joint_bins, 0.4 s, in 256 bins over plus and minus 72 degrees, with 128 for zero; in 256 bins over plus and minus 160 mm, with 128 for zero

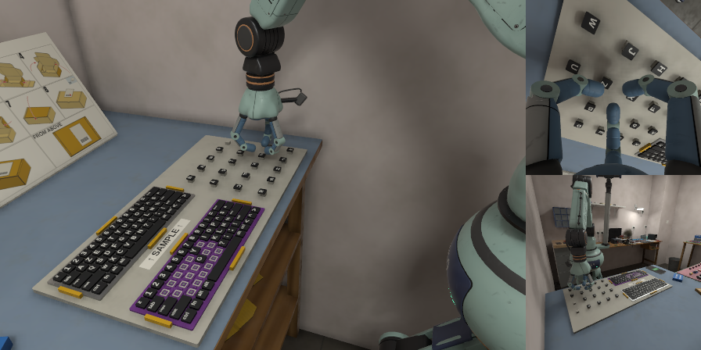R joints 23 35 99 7 38 -119, 456 -200 37, 1 1 -100, -2 100 1, 26, tips 0 -21 133, 18 10 133, -18 10 133. Torso joints 249. Base. Camera 180 513 435, 31 -80 -52, -94 -35 -2

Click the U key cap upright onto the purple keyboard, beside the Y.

136 135 118 129 132 121 46 128 128 128 128 128 128 128 128 128 128 128 128 128
